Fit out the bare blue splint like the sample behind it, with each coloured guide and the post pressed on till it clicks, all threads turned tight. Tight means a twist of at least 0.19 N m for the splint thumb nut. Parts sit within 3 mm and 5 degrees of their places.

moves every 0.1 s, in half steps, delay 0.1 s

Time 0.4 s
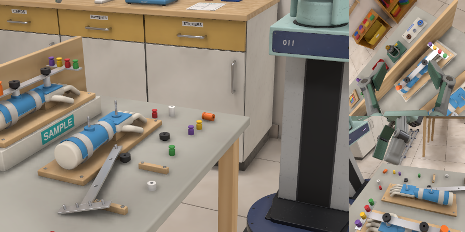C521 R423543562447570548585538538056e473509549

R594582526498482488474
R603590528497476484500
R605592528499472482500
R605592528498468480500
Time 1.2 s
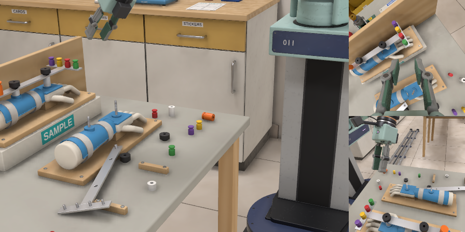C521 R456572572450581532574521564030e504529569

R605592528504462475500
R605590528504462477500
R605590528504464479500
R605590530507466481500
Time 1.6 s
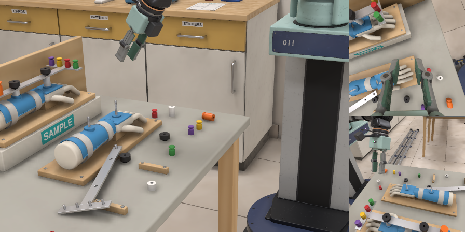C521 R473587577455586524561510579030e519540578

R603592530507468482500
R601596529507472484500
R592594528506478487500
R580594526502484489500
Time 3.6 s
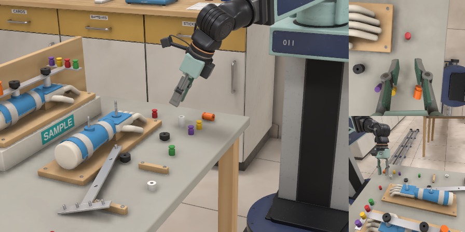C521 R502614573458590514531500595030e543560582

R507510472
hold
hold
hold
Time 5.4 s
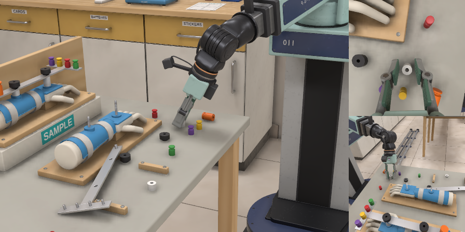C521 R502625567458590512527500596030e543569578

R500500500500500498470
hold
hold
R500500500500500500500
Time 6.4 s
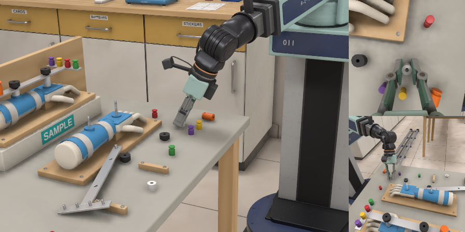C521 R502625567458590512527500596016e543569578

R487446494
R471432487
R442426474
R418428462
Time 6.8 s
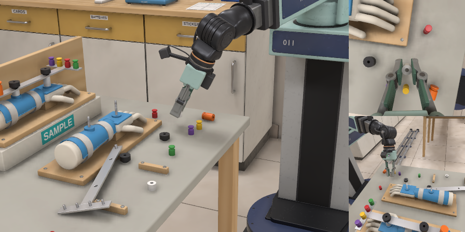C521 R498615565458590511526500596016e539561576

R399432455
R390436451
R387438449
R390440451
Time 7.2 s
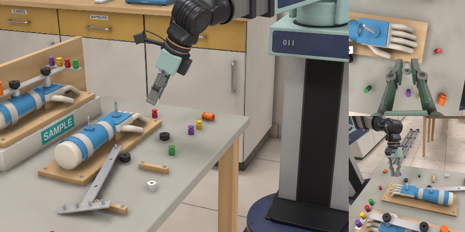C521 R481604557459590512527500596016e523552567

R394446452
R403456456
R427478466
R451498478
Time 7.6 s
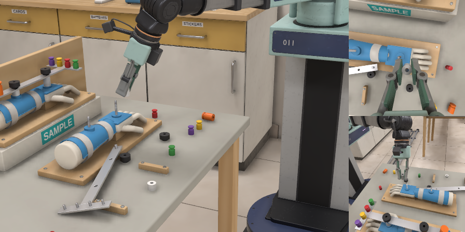C521 R465596549458590512527500596016e508546559

R476508488
hold
hold
hold
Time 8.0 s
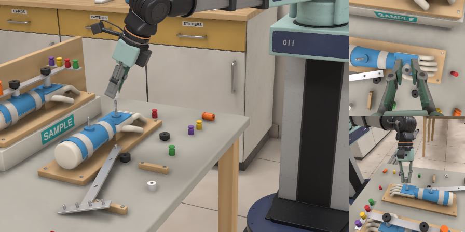C521 R462598548458590512527500596016e505547557

hold
R500502500
R500506500
R500510500
R500514500
R500514500
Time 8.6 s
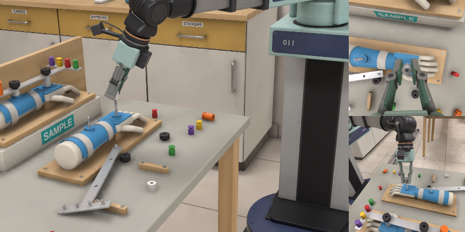C521 R462599548458590512527500596016e505548557

R500516500
R500516500
R500516500
R500516500
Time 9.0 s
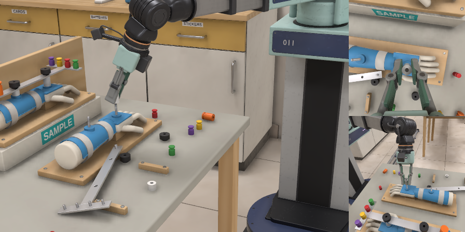C521 R462601548458590512527500596016e505550557

R500514500
R500514500
R500514500
R500516500
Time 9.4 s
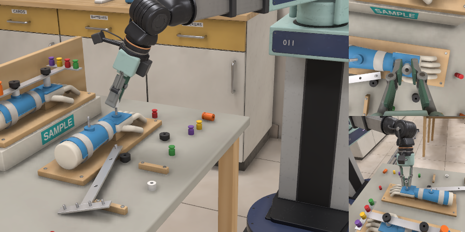C521 R462604548458590512527500596016e505552557

R500516500
R500516500
R500516500
R500514500
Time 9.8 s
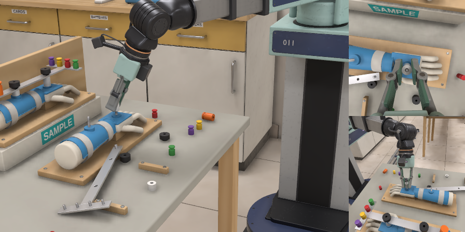C521 R462606548458590512527500596016e505554557

R500514500
R500514500
R500516500
R500516500
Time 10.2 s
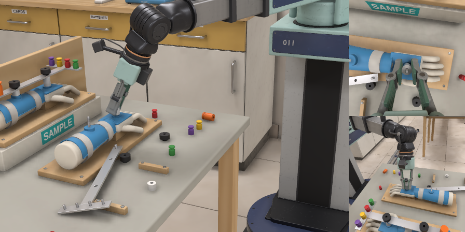C521 R462609548458590512527500596016e505556557

R500516500
R500500500
hold
hold
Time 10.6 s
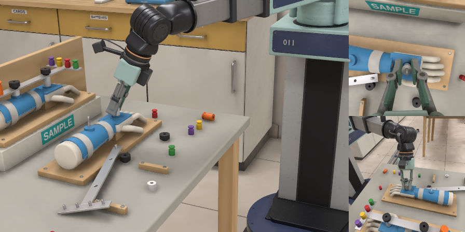C521 R462609548458590512527500596016e505556557

hold
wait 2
R500500500500500500511
hold
hold
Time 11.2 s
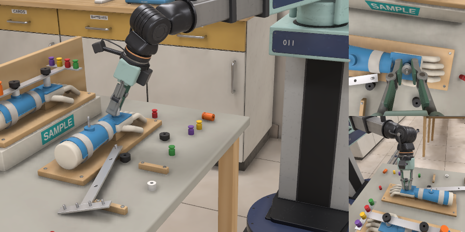C521 R462609548458590512527500596027e505556557

hold
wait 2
R506486499
R511470496
R523446490
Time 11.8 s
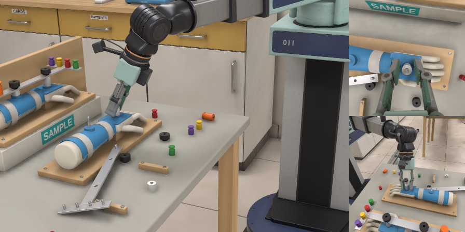C521 R462608548458590512527500596028e505555557

R531430478500498500500
R542438450500492502500
R548458418500484502503
R550490392501476504500
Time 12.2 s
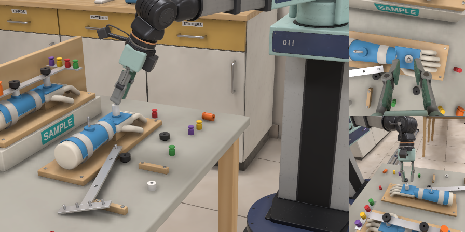C521 R468598543457590511524500597028e511547552

R547510376501470504500
R544526372501464506500
R544532368501462506500
R546534370499460506500
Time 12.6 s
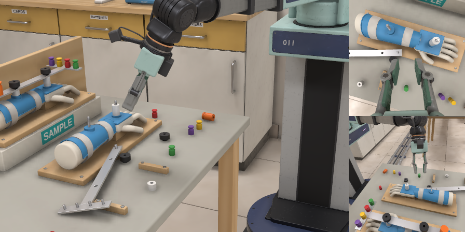C521 R476599523454589504507500600031e519549538

R546534370499462506500
R546534370499464504500
R542538373499466504500
R536546382498474502500
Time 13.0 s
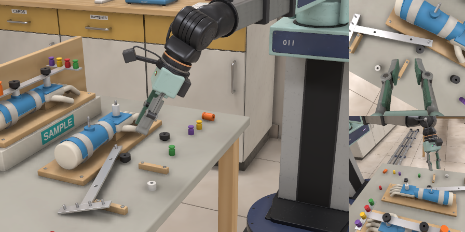C521 R484605502451587494486499599031e527555524

R528550397498480502500
R518548428
R507542458
R501528482
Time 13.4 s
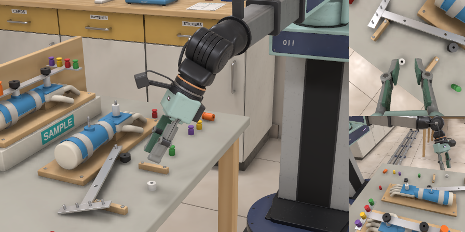C521 R488613486451586488476499597031e529562514

hold
hold
hold
hold
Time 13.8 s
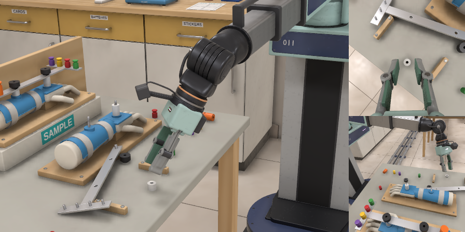C521 R488615485451586488475500597031e529564513

R498512500
R494524499
R489538498
R489544498
R489540498
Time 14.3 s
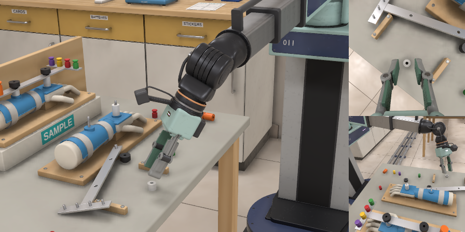C521 R487619485451586488476500597030e528568513

R491534497
R494522499
R498514498
hold
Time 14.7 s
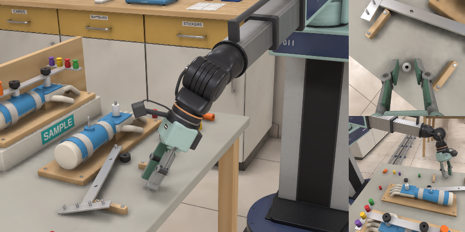C521 R486624484451586488476500597031e527572513

R500502500
hold
R500500500500500500469
hold
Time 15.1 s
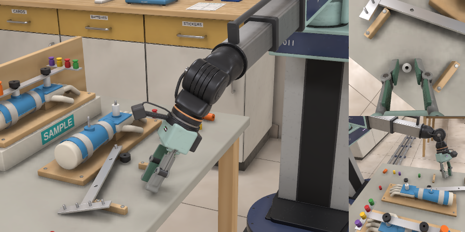C521 R486625484451586488476500597031e527572512

hold
hold
hold
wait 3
R498484500
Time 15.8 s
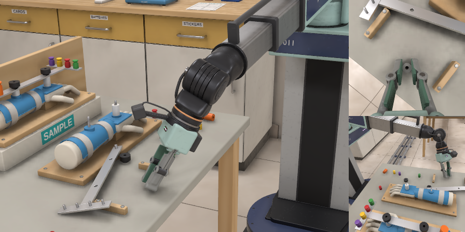C521 R486625484451586488476500597016e527572512

R496466503
R485442517
R469428534500502500500
R446424560500508500500
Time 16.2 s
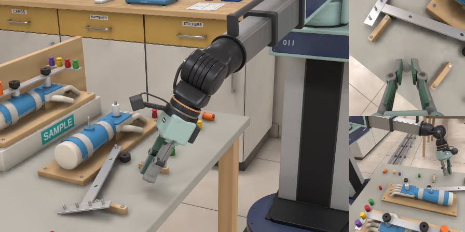C521 R484617486451586488476500597016e525566514

R427428580500514500500
R413434595500522500500
R406438602500526500500
R405440604500528502500
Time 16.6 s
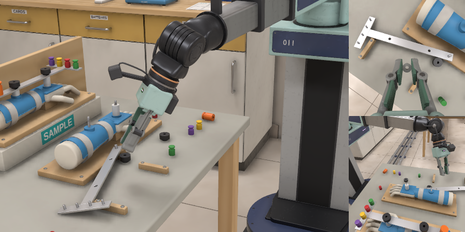C521 R471606500450587492486500599016e514556524

R406440602500526502500
R412448597500522502500
R418458590500516500500
R437480568502510500500
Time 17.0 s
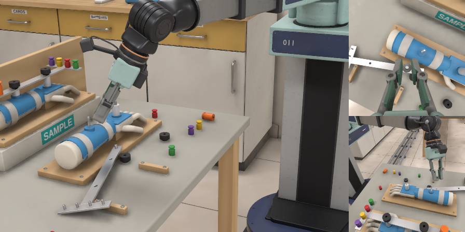C521 R456597516449586499498501600016e502548535

R459498546
R480508522
hold
hold
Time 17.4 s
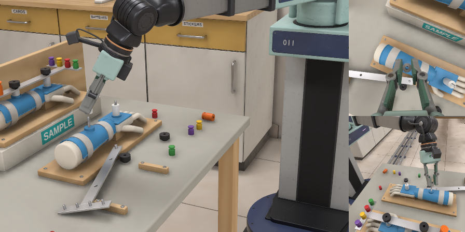C521 R450597522450586501501500600016e497548539

hold
R500500500
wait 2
R500504500
R498508500
R498512500
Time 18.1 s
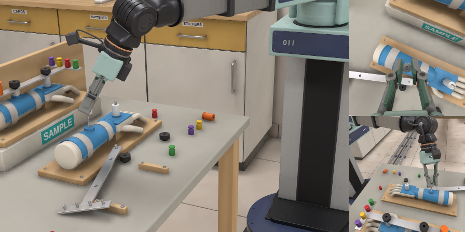C521 R450598522450586501501500600016e497549539

R500514500
R500514500
R500514500
R500514500
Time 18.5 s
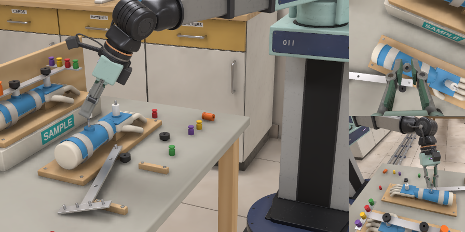C521 R450600522450586501501500600016e497551539

R500514500
R500514500
R500514500
R500516500
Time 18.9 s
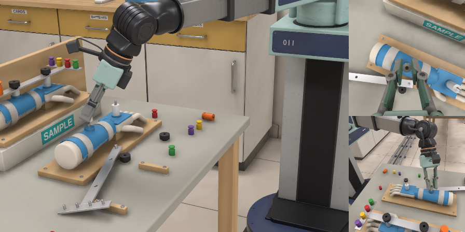C521 R450602522450586501501500600016e497553539

R500516500
R500516500
R500516500
R500516500
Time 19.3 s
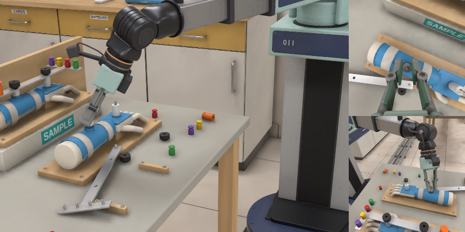C521 R450605522450586501501500600016e497555539

R500516500
R500514500
R500502500
hold
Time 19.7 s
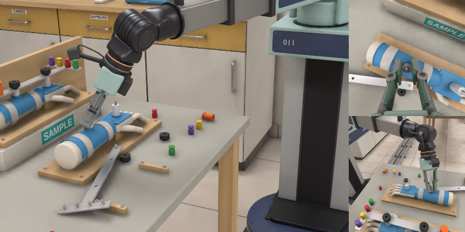C521 R450605522449586500501500600016e497556539

hold
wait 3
R500502500500500500511
hold
hold
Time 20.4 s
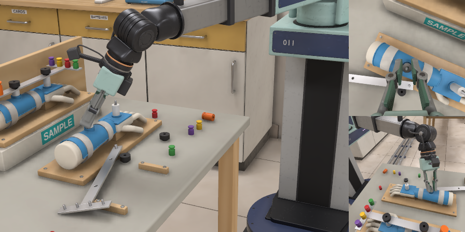C521 R450606522449586501501500600021e497556539

hold
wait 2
R506484499
R513470496500502500500
R526452485500508498500
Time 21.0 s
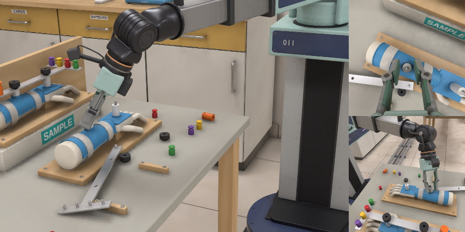C521 R450605522449586501501500600028e498554539

R531448470499518494500
R527468446498542486500
R518496430494570479506
R509522423493590473500
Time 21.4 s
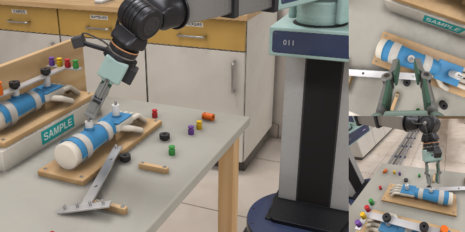C521 R455598516454588506515500599028e498548528

R505530426491598471500
R505530434488602470500
R505528436487604470500
R505528438484604468500
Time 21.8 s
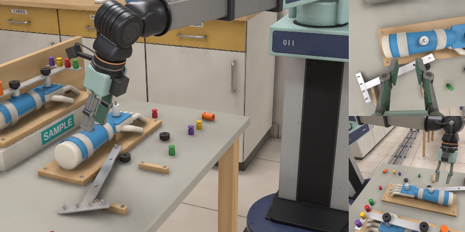C521 R456602504477595521564499577034e484548510

R505528436484604468500
R505530434480604469500
R504532430477602472500
R503540424473596476500
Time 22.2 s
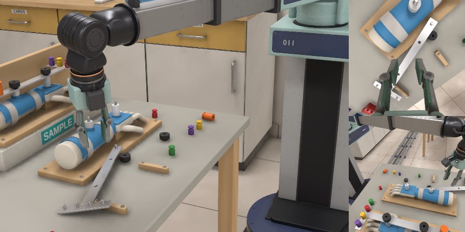C521 R457607494506598517595490529034e470551502

R501546425474584482500
R500546441481560487500
R500540464490534492500
R501528484495514495500
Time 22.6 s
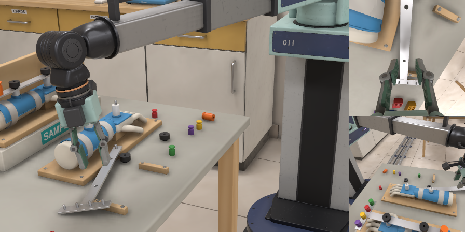C521 R458614483520598499597480487034e464558501

R501514494
hold
hold
R500510500
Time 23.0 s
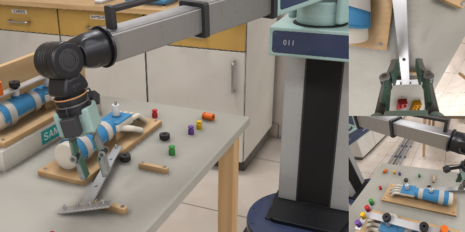C521 R458617481521598497596479484034e464560501

R500520500
R500532500
R500536498
R500534500
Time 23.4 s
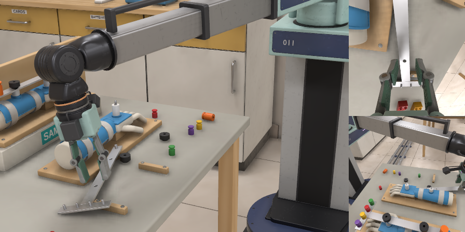C521 R458620481521598497596479484034e464564501

R500526500
R500518500
hold
R500506500
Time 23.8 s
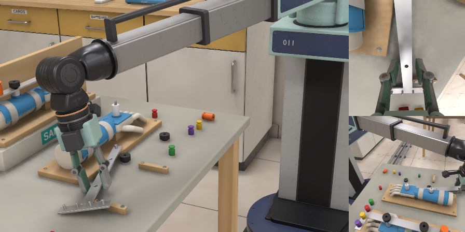C521 R458624481521598497596479484034e464567501

hold
R500502500500500500466
R500500500
hold
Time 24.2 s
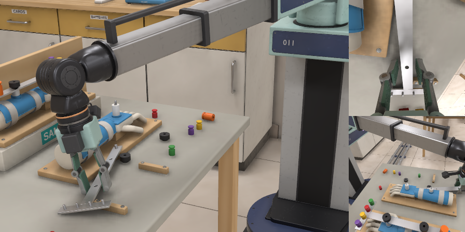C521 R458625481521598497596479484034e464567501

hold
hold
hold
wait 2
R502484500
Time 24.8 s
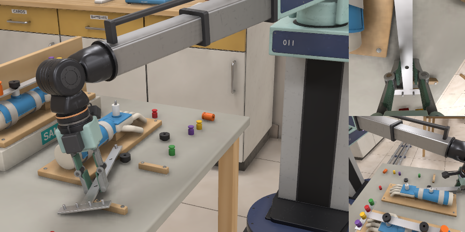C521 R458625481521598497596479484021e464567501

R504464501
R508436513500508500500
R511418528500522502500
R511416549500550502500
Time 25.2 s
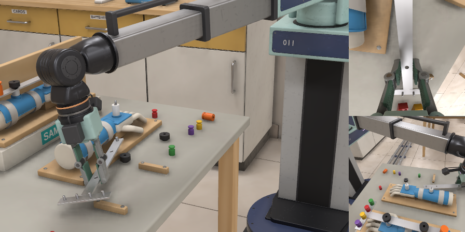C521 R459617483521598496596479480021e465560503

R509426563501578504500
R506440568503598506500
R506452566503606506500
R503462560505610505500
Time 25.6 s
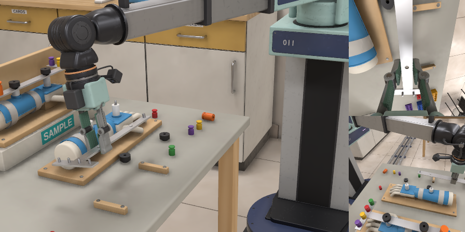C521 R460606493514598488576482438021e471550517

R502468559505610505500
R502476557507610503500
R504478556507610503500
R502482557507610503500
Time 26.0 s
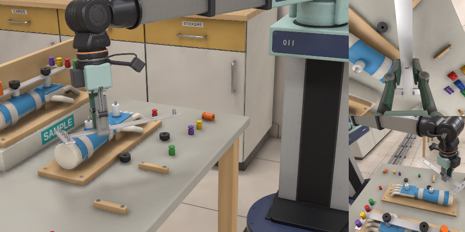C521 R460601503503599486526486404021e477545527

R502484557506610501500
R502488557506610501500
R504490556508610499500
R504492556508610497500
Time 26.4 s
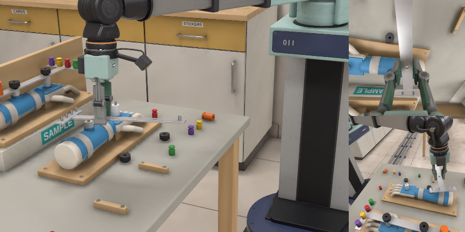C521 R461599512495599491465489407021e482543534

R504492558508610497500
R503494560505610495500
R505494560505610495500
R505494562503612495500
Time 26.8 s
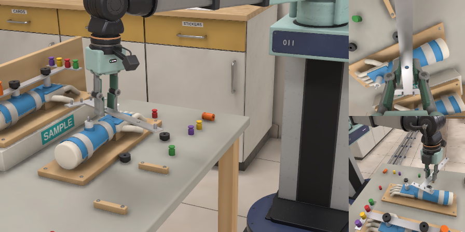C521 R461598522494600498417494445021e483542539

R506494566503612493500
R507496572503610493500
R506496578501608494500
R507502586501600494500
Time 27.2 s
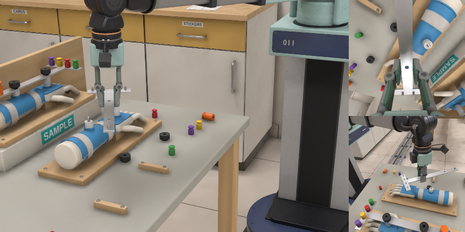C521 R462597533498600502400497504021e483542547

R508506590499586494500
R507514576499558496500
R505520552500532498500
R503516526
